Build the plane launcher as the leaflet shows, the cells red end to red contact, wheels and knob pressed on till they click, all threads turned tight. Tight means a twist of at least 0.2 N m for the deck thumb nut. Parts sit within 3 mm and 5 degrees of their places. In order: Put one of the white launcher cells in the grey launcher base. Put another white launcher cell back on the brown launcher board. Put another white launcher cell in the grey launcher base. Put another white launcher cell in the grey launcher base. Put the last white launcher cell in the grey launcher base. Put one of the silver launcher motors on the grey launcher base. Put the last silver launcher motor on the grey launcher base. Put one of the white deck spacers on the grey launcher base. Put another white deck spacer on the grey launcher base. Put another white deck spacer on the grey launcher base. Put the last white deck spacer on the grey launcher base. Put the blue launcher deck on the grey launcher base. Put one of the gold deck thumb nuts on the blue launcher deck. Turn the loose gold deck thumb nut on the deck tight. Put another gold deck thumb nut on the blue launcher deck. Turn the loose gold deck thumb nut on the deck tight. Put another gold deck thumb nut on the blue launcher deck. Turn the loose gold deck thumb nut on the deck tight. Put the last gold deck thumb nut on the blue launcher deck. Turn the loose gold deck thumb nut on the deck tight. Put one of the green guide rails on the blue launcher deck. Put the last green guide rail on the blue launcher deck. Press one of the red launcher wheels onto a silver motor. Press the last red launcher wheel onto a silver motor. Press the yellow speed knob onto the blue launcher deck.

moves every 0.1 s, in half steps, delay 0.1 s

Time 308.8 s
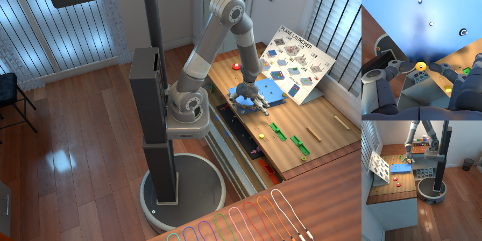C549 R572775506500600499595500468036t500466658i530625657m500526660r470625657e533618482

Rm500495500
Rt500505500m500495500
Rt500504500m500495500
Rt500504500m500499500
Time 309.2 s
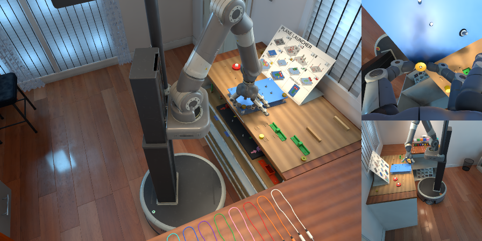C549 R572775506500600499595500468025t500472658i530625657m500520660r470625657e533618482

Rt500502499i500499501m500495498r500499501
Rt500509495i500495504m500483491r500495504
Rt500516491i500493506m500473483r500493506
Rt500518490i500493506m500471480r500493506
R497500500t500519490i500492506m500470480r500492506
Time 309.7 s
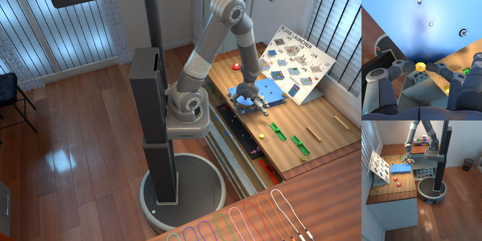C549 R572775506500600500595500468020t500475657i530621660m500518660r470621660e533618482

Rt500519490i500492506m500470481r500492506
Ri500492506r500492506
Ri500492505r500492505
R499498498500506500500i500492505r500492505
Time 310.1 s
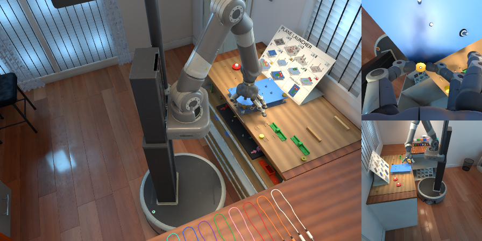C549 R572775506500600499595500468019t500475657i530612667m500517659r470612667e533618482

R499498498500540500500i500492505r500493504e498500501
R499498498500574500500i500492505r500492504
R497498500500588500500
R497498500500586500500i500496502r500494503
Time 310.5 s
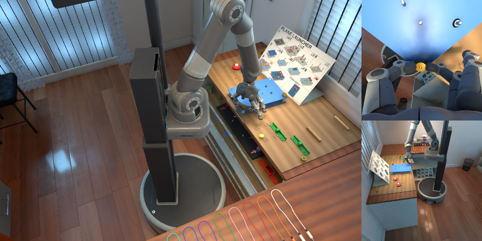C549 R572775506500600499581500441017t500476657i530603673m500517659r470603672e533618484

R497498500500552500500r500494503
R498498501500518500500
Ri500499500
hold
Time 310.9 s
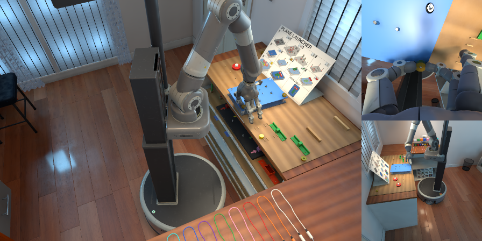C549 R572775505500600499550500414017t500476657i530599675m500517659r470596676e531618486

R498498501500506500500i500498501
R498498501500544500500i500497501
R498498501500580500500
R498498501500560500500
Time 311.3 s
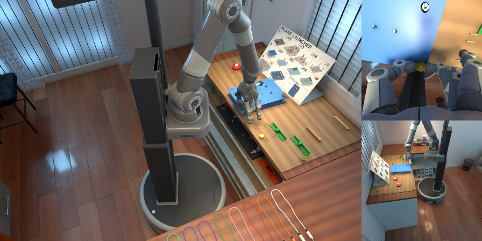C549 R572775505499600499537500407017t500476657i530597675m500517659r470595676e531618487

hold
hold
R498498501500546500500
R498500501500586500500
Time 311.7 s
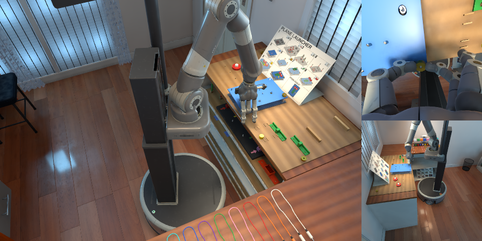C549 R572775505499600500512500401017t500476657i530595676m500517659r470595676e529618489

R498500501502562499500
R500498503502522499500
hold
hold
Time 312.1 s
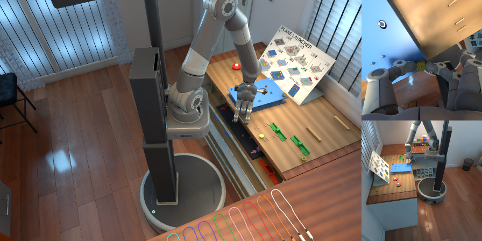C549 R571775505500600500470500405017t500476657i530595676m500517659r470595676e528618492

R498498501500544500500
R498498501500580500500
R500500503500558500500
hold
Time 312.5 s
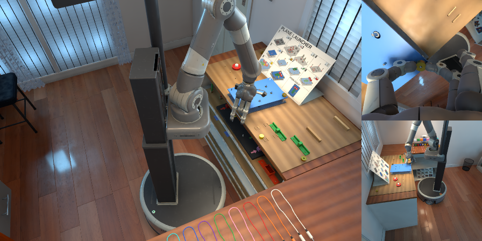C549 R571775506500600500443500418017t500476657i530595676m500517659r470595676e526619494

R501498502500504500500
hold
Rt500513493m500477487
R501500502t500505498m500491496
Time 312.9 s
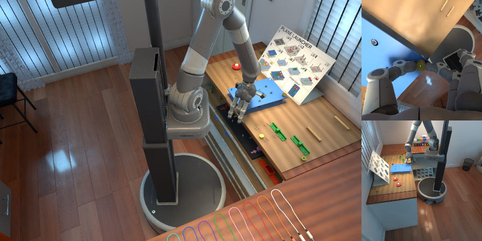C549 R571775506499600500437500423017t500476657i530595676m500517659r470595676e526619495

Rt500499500m500500501
Rt500498500m500501500
R500500500t500497500m500502500
R500498500t500496500m500503499
R502494499t500490500i500514492m500511499r500514492
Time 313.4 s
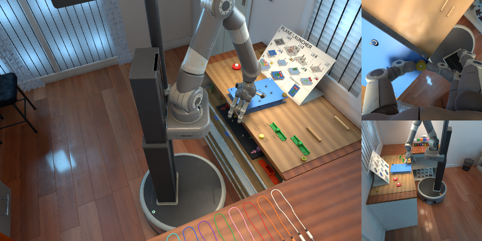C549 R571775506500600500436500423022t500474657i530595676m500520660r470595676e526619495

R503480497500498500500t500492501i500517491m500512500r500519489
R508466488500490500500t500496501i500517490m500508501r500520488
R527472464500468500500t500500501i500515490m500502501r500518488
R549488437500446500500i500513490r500512491
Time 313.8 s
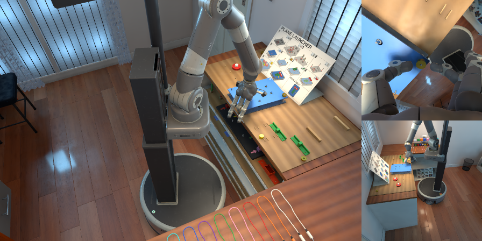C549 R572771505500600501439500421040t500467658i530610668m500530660r470611667e523617492

R558500424498436501500i500511492m500499500r500508493
R559504421500434500500
R560506422500434500500i500503497r500502498
R560506422500432500500
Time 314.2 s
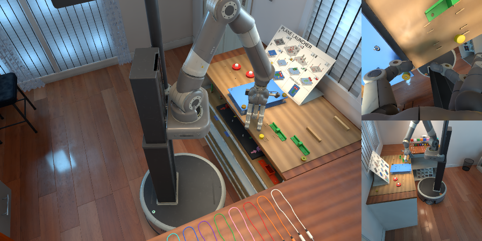C549 R584769489499600500480500402039t500468658i530624658m500530660r470623658e531617484

R560508422499432498500r500501499
R559508421499434498500
R558508424500434500500
R560508422500432500500
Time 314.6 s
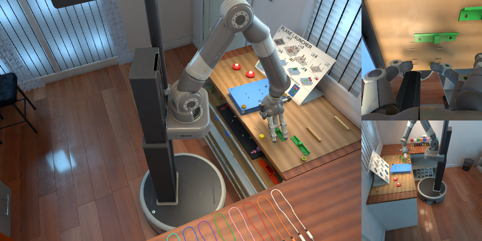C549 R597771472499600500532500405039t500468658i530624657m500530660r470624657e542621474

R559508421500432500500
R558508424502434499500
R560508422500434497500
R559510421499434498500
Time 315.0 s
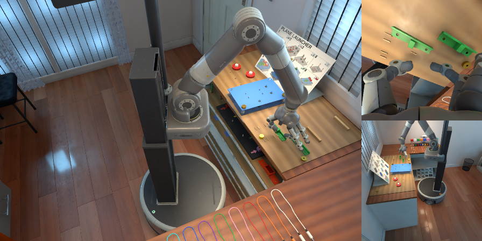C549 R611773454499600500575501434039t500468658i530624657m500530660r470624657e551626461

R560510422499434498500
R560512422500434500500
R555514426500436500500
R549516434500444497500
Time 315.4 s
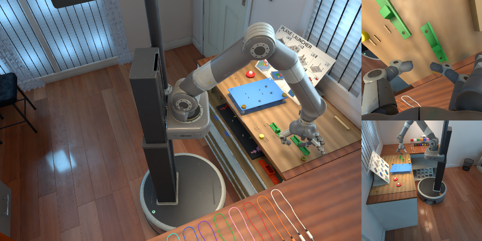C549 R624775437499600500598501480039t500468658i530624657m500530660r470624657e558634447

R535518452500460497500
R521520469499476498500
R510516484499490498500
R503510495
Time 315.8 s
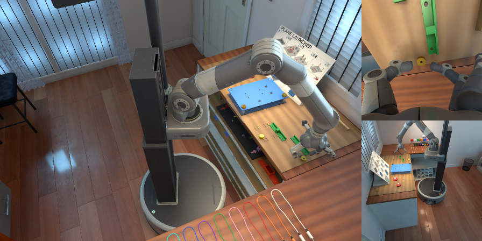C549 R632780425500600500599500513039t500468658i530624657m500530660r470624657e563641438

hold
hold
R500500500500500500500
hold
R500502500
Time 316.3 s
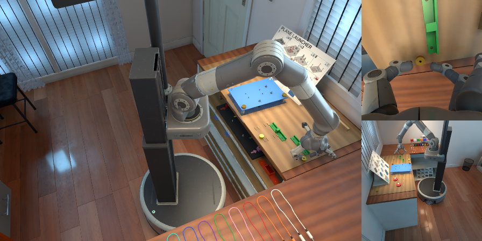C549 R633781425500600500599500514039t500468658i530624657m500530660r470624657e563642437

R498510501
R497520503501502502500
R497524503
R497520500
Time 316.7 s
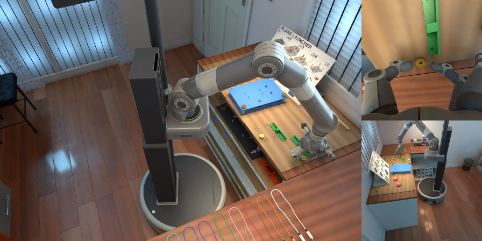C549 R633783425500600500599500513039t500468658i530624657m500530660r470624657e565644437

R500514500
R500508500
hold
hold
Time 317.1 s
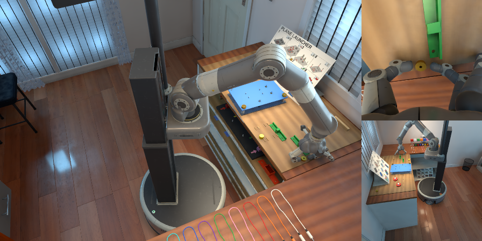C549 R633787425500600500599500513038t500468658i530624657m500529660r470624657e566646437

Rt500505500m500496500
Rm500495500
Rt500505500
Rt500504500m500495501
Rm500495501
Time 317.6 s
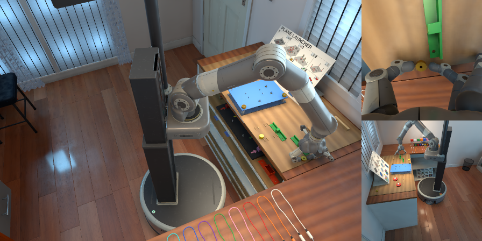C549 R632787425499600500599500513031t500471658i530624657m500526660r470624657e566646437

Rt500503500m500495500
Rt500503500m500495500
Rt500504500m500495500
Rt500499500m500499500
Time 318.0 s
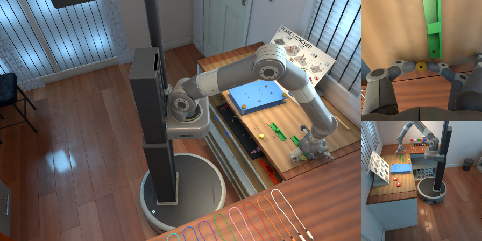C549 R632787425500600500599500513024t500474658i530624657m500521660r470624657e566646437

Rt500501498i500499501m500497498r500499501
Rt500502498i500496504m500494497r500496504
Rt500504497i500493506m500492496r500493506
Rt500504498i500492506m500493497r500492506
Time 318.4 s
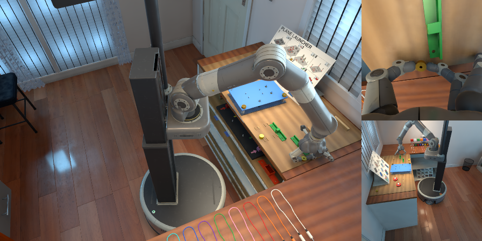C549 R632787425500600500599500513022t500474658i530623659m500520660r470623658e566646437

Rt500505498i500492506m500493497r500492506
R500498500i500492506m500493497r500492506
R498486501i500492506r500492505
R495470504500496500500i500492506r500492505
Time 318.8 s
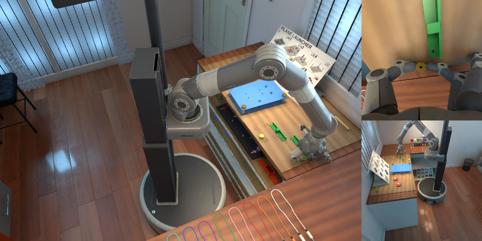C549 R633786425500600500599500513021t500475657i530617663m500519659r470613666e566645436

R487452522500482500500i500492505r500492505
R472442545498468501500i500492505r500492505
R456446572498450501500i500492505r500492505
R445458589501436502500i500492505r500491504
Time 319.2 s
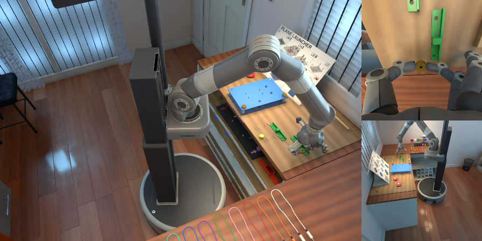C549 R628776432500600500595500531021t500475657i530607670m500519659r470604672e560638439

R440472596501432502500i500492504r500493504e457458518
R439482597500432500500i500492504r500495502e462466520
R439486597498430501500
R439488597500430503500
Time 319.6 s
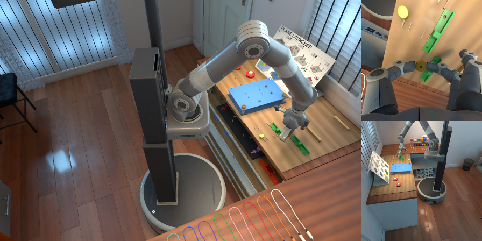C549 R614770454500600500566500575021t500475657i530598675m500519659r470596676e550628444

R440488596501432502500
R440488596501432502500
R440488599501430502500
R440488599501430502500
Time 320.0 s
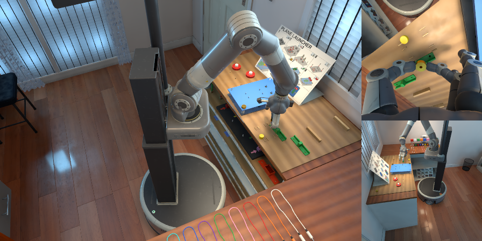C549 R601767475500600499517501598021t500475657i530596676m500519659r470595676e543622450

R440488596501432502500
R439488597501432502500
R439488597500430500500
R439490597500430500500
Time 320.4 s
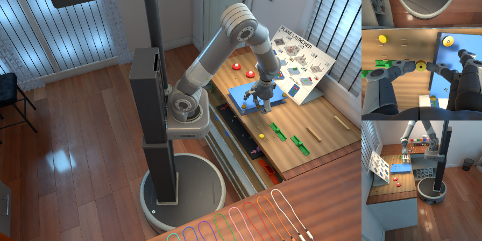C549 R587764497500600499464501593021t500475657i530596676m500519659r470595676e539619457

R439490597501432502500
R440488596501432502500
R440490596501432502500
R440492596501432502500
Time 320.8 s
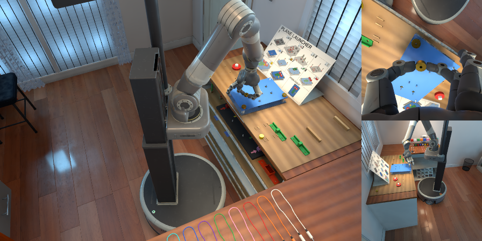C549 R573762519501600499420501561021t500475657i530596676m500519659r470595676e538618463

R445496592501436502500
R450500583500442500500
R463506561500458500500
R477512538501476502500
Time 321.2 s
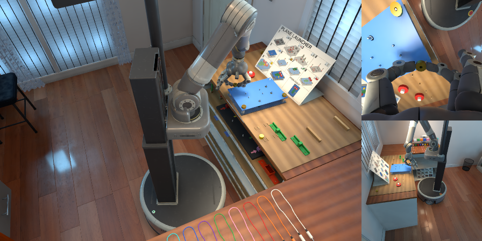C549 R561761539501600499402501517021t500475657i530596676m500519659r470595676e542621472

R492514518501490502500
R501510507
R501508504503500500500
R500506503
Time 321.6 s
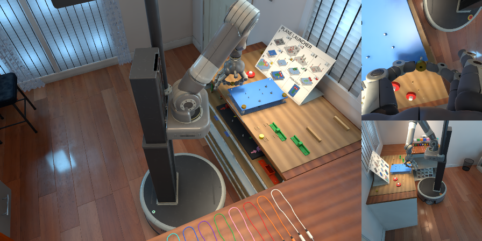C549 R559764543500600499401500510021t500475657i530596676m500519659r470595676e546624475

hold
R501502502
R501502502
R500502500
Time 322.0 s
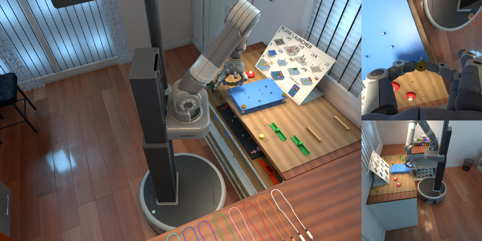C549 R560765543500600500401500510021t500475657i530596676m500519659r470595676e546624476

hold
R500500500
hold
R500500500
R500502500
R500512500498500501500
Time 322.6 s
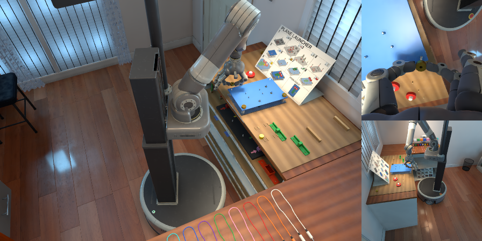C549 R560765543500600500401500510021t500475657i530596676m500519659r470595676e547625476

R500522500
R500526500
R498524501
R500520500
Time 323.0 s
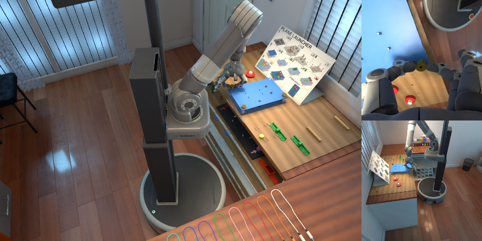C549 R560770543500600499401500510021t500475657i530596676m500519659r470595676e549627478

R500516500
R499512498
R499508498
hold
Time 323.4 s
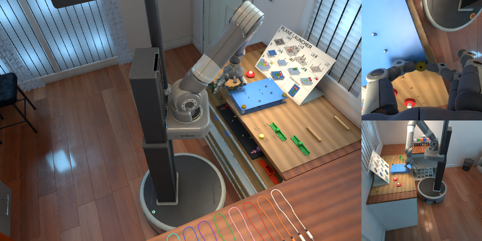C549 R559774543500600499401500510021t500475657i530596676m500519659r470595676e551629480

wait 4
R500498500t500502499i500499500m500496498
R500496500t500501500i500501500m500499500
R500494500t500498500i500501500m500501500
R500494500t500497500i500501500m500503500
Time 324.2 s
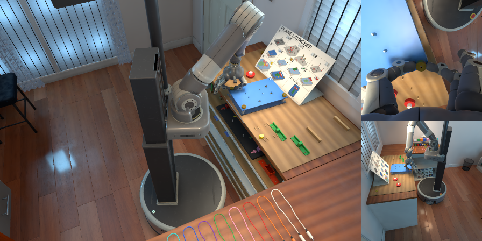C549 R560774543500600499401500510022t500474658i530595676m500520660r470595676e552629480

R499494498t500496499i500499500m500504499
R497494500t500491501i500507496m500510499r500509496
R494496500t500488505i500517490m500517507r500519490
R494496500t500484514m500519517r500520489
